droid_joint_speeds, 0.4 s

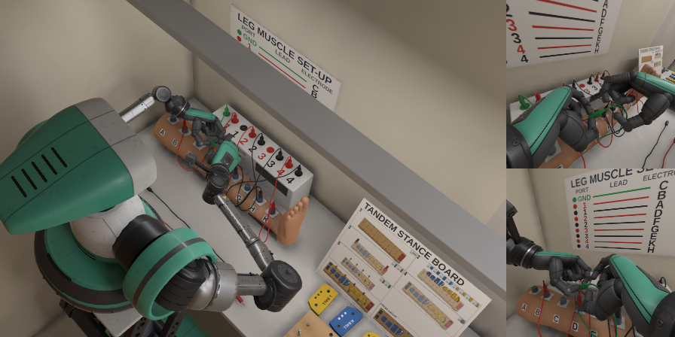R joints 49 27 -83 107 -16 -43 118, 451 141 1058, 26 72 -65, 93 1 37, 11, tips 17 28 106, 17 66 108, 7 43 74, -10 40 66, -22 39 59. L joints 12 32 -6 96 78 -71 2, 463 164 1032, -24 -66 -71, -94 34 0, 1, tips 18 -34 106, 20 -56 108, 7 -45 63, -10 -43 56, -22 -42 51. Torso joints 417. Base. Camera -264 -632 2420, 44 38 -81, 71 -70 6

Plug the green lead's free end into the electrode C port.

[-0.09, -0.11, 0.04, -0.12, -0.17, 0.00, 0.07, 0.88, 0.000, 0.000, 0.000, 0.000, 0.000, 0.000, 0.000, 0.000, 0.000, 0.000, 0.000, 0.000, 0.000, 0.000, 0.000, 0.00, 0.00, 0.00, 0.00, 0.00, 0.00, 0.00, 1.00, -0.001, -0.007, -0.002, 0.001, 0.006, -0.004, 0.000, 0.000, 0.000, 0.000, 0.000, 0.000, 0.000, 0.000, 0.000, 0.000, 0.000, 0.000, 0.000]
